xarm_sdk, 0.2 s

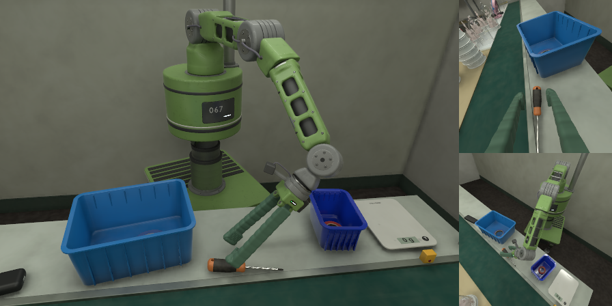R 742 -217 827, -19 -64 -74, -92 38 -10, 62. Camera 1222 -483 1407, -78 40 -48, 46 89 1
arm.set_servo_cartesian([741.7, -217.1, 826.6, -172.3, -41.4, -117.7])
arm.set_gripper_position(379)

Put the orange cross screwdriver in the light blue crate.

arm.set_servo_cartesian([742.0, -217.5, 827.1, -172.2, -41.2, -117.6])
